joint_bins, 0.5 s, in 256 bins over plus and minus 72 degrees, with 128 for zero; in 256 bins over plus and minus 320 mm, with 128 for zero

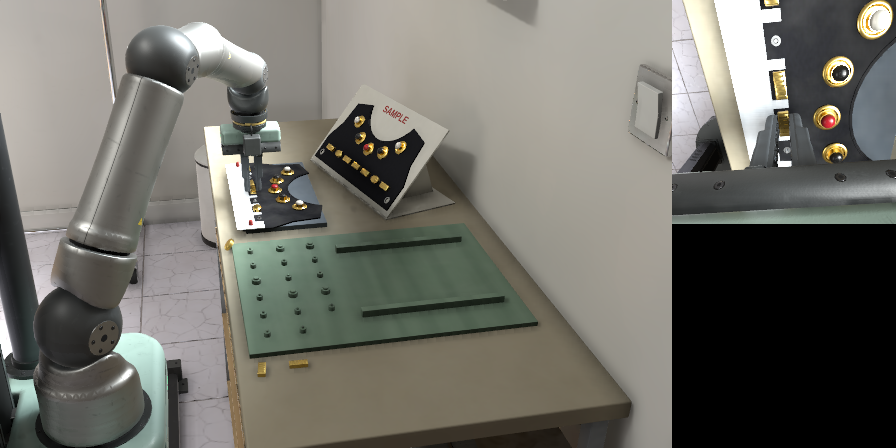R joints -43 28 22 88 -11 66 -23, 325 466 34, 0 0 -100, 100 0 0, 10. Torso joints 321. Camera 213 -959 671, 17 87 -45, 98 -19 0

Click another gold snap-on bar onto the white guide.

128 130 128 130 127 125 129 0 128
